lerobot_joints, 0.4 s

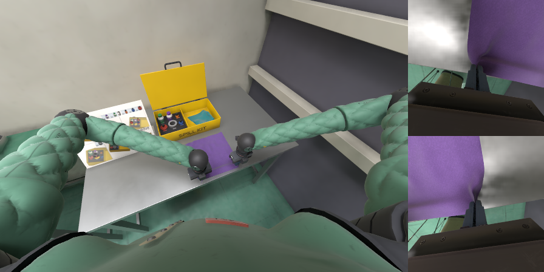R joints 82 55 -124 130 -122 61 -113, 478 -232 31, -1 4 -100, 29 -96 -4, 3. L joints 70 27 -113 129 -127 77 126, 413 -16 32, 1 -3 -100, 29 -96 4, 3. Torso joints 803. Base. Head -5 52. Camera 138 -10 755, 61 -5 -79, -9 -100 0
{"right_j1.pos": 82.0, "right_j2.pos": 55.2, "right_j3.pos": -124.5, "right_j4.pos": 130.1, "right_j5.pos": -122.4, "right_j6.pos": 61.4, "right_j7.pos": -112.5, "right_grip.pos": 2, "left_j1.pos": 69.7, "left_j2.pos": 27.4, "left_j3.pos": -112.9, "left_j4.pos": 128.8, "left_j5.pos": -126.8, "left_j6.pos": 76.5, "left_j7.pos": 126.0, "left_grip.pos": 3, "t1.pos": 803.1, "forward.pos": 0.0, "left.pos": 0.0, "turn_left.pos": 0.0, "pan.pos": -5.2, "tilt.pos": 51.8}

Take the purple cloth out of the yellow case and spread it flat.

{"right_j1.pos": 82.4, "right_j2.pos": 55.3, "right_j3.pos": -124.9, "right_j4.pos": 130.0, "right_j5.pos": -123.3, "right_j6.pos": 63.0, "right_j7.pos": -112.2, "right_grip.pos": 29, "left_j1.pos": 69.9, "left_j2.pos": 27.3, "left_j3.pos": -113.4, "left_j4.pos": 128.7, "left_j5.pos": -125.7, "left_j6.pos": 77.9, "left_j7.pos": 126.2, "left_grip.pos": 29, "t1.pos": 803.1, "forward.pos": 0.0, "left.pos": 0.0, "turn_left.pos": 0.0, "pan.pos": -5.2, "tilt.pos": 51.8}
